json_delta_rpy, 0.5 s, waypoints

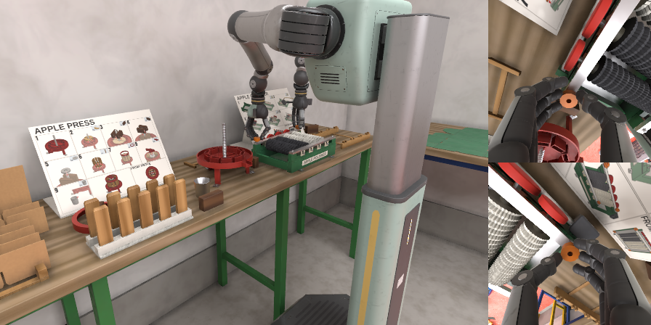R 528 -409 115, -1 0 -100, 75 -66 -1, 24, tips 0 -20 145, 23 15 146, 0 21 146, -23 11 144. L 537 -105 114, 1 1 -100, -91 -42 -1, 20, tips 0 19 145, 23 -11 144, 0 -19 147, -23 -18 146. Base. Camera -423 928 499, 67 -66 -34, -70 -71 -1

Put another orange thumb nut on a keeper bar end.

{"right": {"position": {"x": 5.7, "y": 0.0, "z": 0.0}, "rotation": {"roll": -0.1, "pitch": -0.2, "yaw": 31.4}, "grip": 0.29, "thumb": {"thumb_x": 0.0, "thumb_y": -8.0, "thumb_z": 0.0}, "index": {"index_x": 0.0, "index_y": 10.3, "index_z": 0.1}, "middle": {"middle_x": 0.0, "middle_y": 7.2, "middle_z": 0.2}, "ring": {"ring_x": 0.0, "ring_y": 10.4, "ring_z": 2.0}}, "left": {"position": {"x": 2.8, "y": 5.7, "z": 0.0}, "rotation": {"roll": 0.1, "pitch": 0.0, "yaw": 31.4}, "grip": 0.27, "thumb": {"thumb_x": 0.0, "thumb_y": 8.6, "thumb_z": -0.8}, "index": {"index_x": 0.0, "index_y": -10.4, "index_z": 1.0}, "middle": {"middle_x": 0.0, "middle_y": -8.3, "middle_z": -0.9}, "ring": {"ring_x": 0.0, "ring_y": -7.6, "ring_z": 0.0}}, "base": {"forward": 0.0, "left": 0.3, "turn_left": 0.0}}
